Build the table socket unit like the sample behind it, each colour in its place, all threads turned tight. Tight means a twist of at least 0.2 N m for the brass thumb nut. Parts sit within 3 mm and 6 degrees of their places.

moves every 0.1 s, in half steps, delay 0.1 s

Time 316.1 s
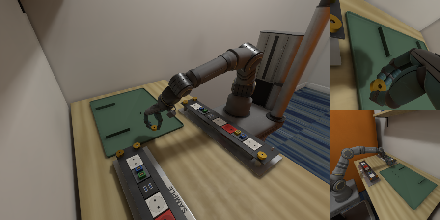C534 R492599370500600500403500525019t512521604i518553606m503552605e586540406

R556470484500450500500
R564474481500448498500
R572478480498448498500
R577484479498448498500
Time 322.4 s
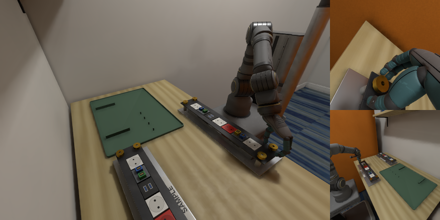C534 R592599340499600501533501406042t513512604i518566605m503566605e605527433

R498498498498376498500e488530396
R500498500500376498500
R500498502500376498500
R500500502500382498500
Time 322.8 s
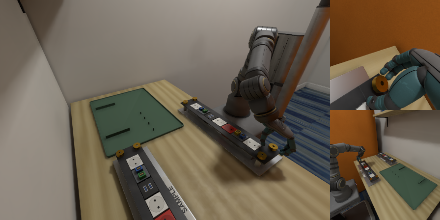C534 R592599339499600500588501453042t513512604i518566605m503566605e602532414

R498500502502414498500
hold
hold
hold
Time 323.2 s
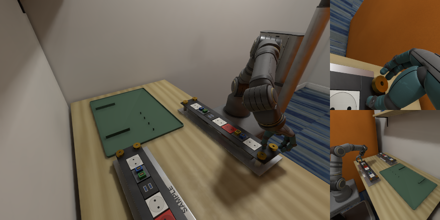C534 R592599339499600500600501494042t513512604i518566605m503566605e600537406

R498500502500498500500
hold
hold
R509494505499500494500
R519488507498500488500
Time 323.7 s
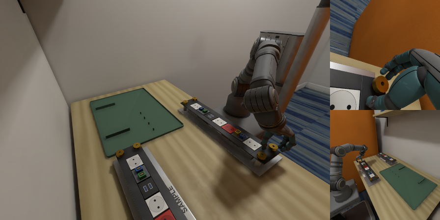C534 R592599339499600500600501497042t513512604i518566605m503566605e600537405

R524490512498500488500
R523494518
R522496521
R527498518
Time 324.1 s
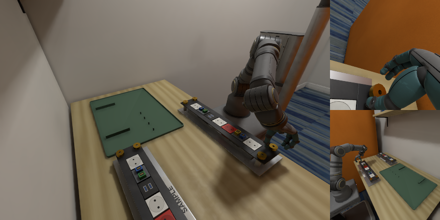C534 R595598341504600499600496497044t512510604i518566605m503566605e600536407

R532498511t501505500
R536498500
R532498486t499508500
R526498473t498508500
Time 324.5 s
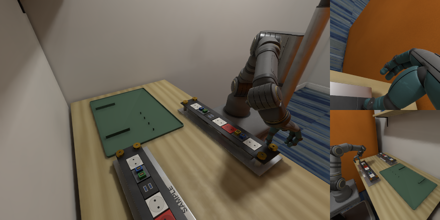C534 R599598343505600500600495497047t515507604i518566605m503566605e602534410

R510500466t495507500
R494500463t493504500
R478502469t493501500
R468500481t494498500
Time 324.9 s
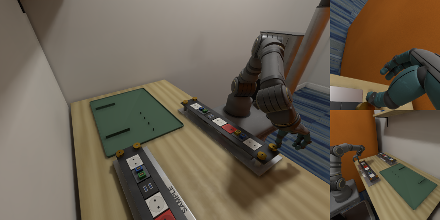C534 R602598338505600500600495497035t514519604i518566605m503566605e601537406

R462500494t496495500
R465500506t498493500
R470500517t501492500
R478500526t503491500
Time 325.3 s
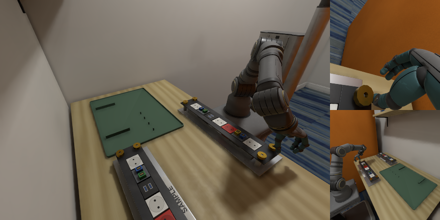C534 R598598336505600499600495497035t508519604i518566605m503566605e600538404

R489500532t505492501
R500500535t507495501
R513500530t509499501
R522498523t508502500
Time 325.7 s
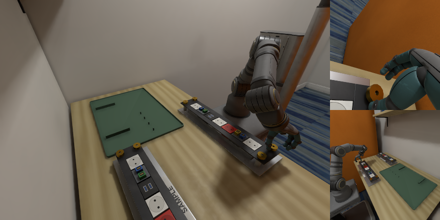C534 R596598341505600499600495497048t510506604i518566605m503566605e600535408

R530498511t505504500
R533498501t502506500
R530500487t500505500
R524500476t498505500e511508482
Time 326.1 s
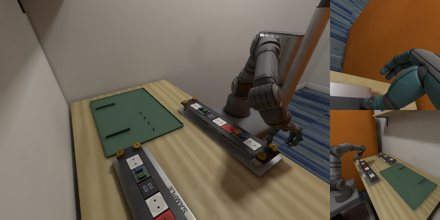C534 R600598342505600499600495497046t517508604i518566605m503566605e601534410

R508500466t496504500
R494500465t493503500
R477500470t492501500
R466500481t491498500
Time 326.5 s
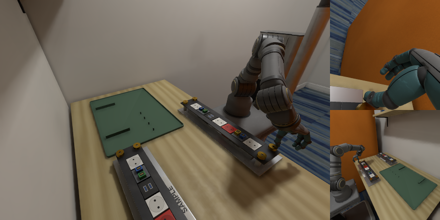C534 R603598338505600500600495497038t519516604i518566605m503566605e602536407

R461500495t493495500
R463502506t495492500
R469502518t499490501
R476502526t502489501
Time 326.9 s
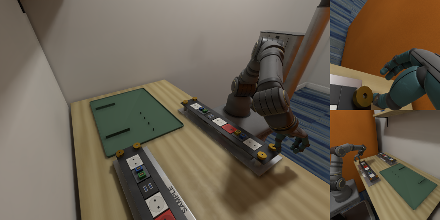C534 R598598336505600499600495497035t508519603i518566605m503566605e601538404

R487500533t505491501
R498498533t507495501
R511498531t508499500
R522498523t507502500
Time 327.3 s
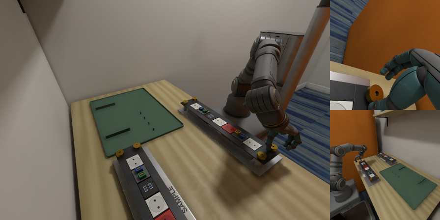C534 R596598340505600499600495497048t508506604i518566605m503566605e600536407

R528500511t505504500
R533500501t502506500
R530500487t500506500
R524498474t498506500
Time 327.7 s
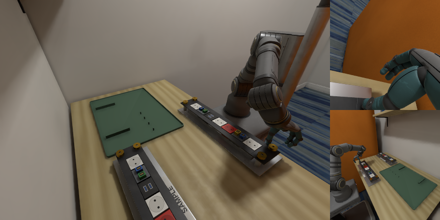C534 R600598343505600499600495497047t517507604i518566605m503566605e602534410

R508500466t496505500
R494500465t494504500
R477500472t492501500
R466500481t492498500
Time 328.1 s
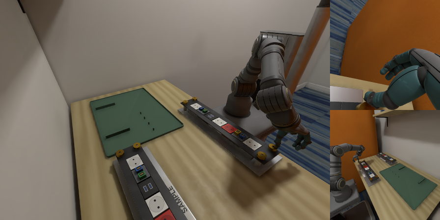C534 R603598338505600500600495497038t518516604i518566605m503566605e602536407

R461502495t493495500
R461502507t495492500
R467502518t498490501
R476500526t501489501
